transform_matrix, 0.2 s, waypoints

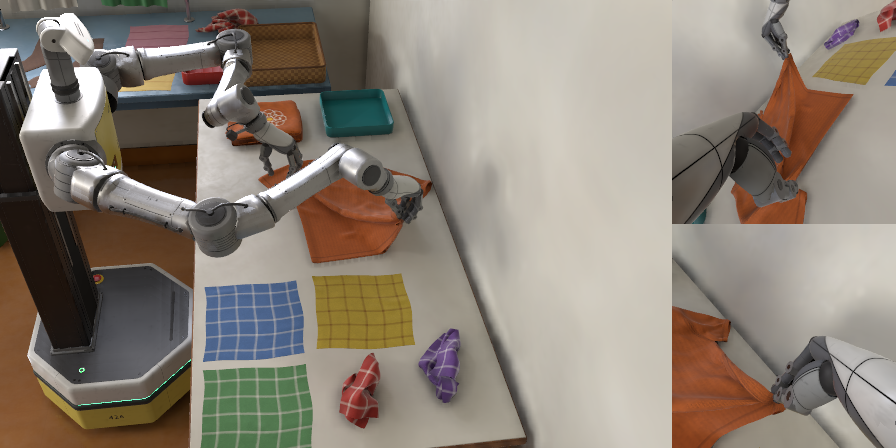R 861 -321 156, 11 3 -99, 95 31 11, 0, tips 18 45 134, 25 52 135, 6 51 135, -11 51 131. L 574 -75 115, 0 1 -100, -96 29 0, 34, tips 14 -25 134, 25 -76 136, 7 -76 135, -11 -76 131. Base. Camera 507 -1561 1288, 11 73 -68, 99 -13 2
right matrix: -0.307 0.945 0.111 0.861 0.952 0.305 0.030 -0.321 -0.005 0.115 -0.993 0.156; gripper: 0.000; thumb: 0.018 0.045 0.134; index: 0.025 0.052 0.135; middle: 0.006 0.051 0.135; ring: -0.011 0.051 0.131
left matrix: -0.293 -0.956 0.003 0.574 -0.956 0.293 0.010 -0.075 -0.011 0.000 -1.000 0.115; gripper: 0.034; thumb: 0.014 -0.025 0.134; index: 0.025 -0.076 0.136; middle: 0.007 -0.076 0.135; ring: -0.011 -0.076 0.131
base: 0.000 0.000 0.000

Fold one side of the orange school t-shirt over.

right matrix: -0.283 0.952 0.116 0.857 0.959 0.281 0.033 -0.351 -0.001 0.120 -0.993 0.166; thumb: 0.024 0.088 0.107; index: 0.017 0.026 0.120; middle: 0.005 0.038 0.128; ring: -0.011 0.052 0.131
left matrix: -0.334 -0.942 0.008 0.604 -0.942 0.334 -0.001 -0.150 -0.002 -0.008 -1.000 0.105; thumb: 0.014 -0.026 0.134; index: 0.025 -0.075 0.136
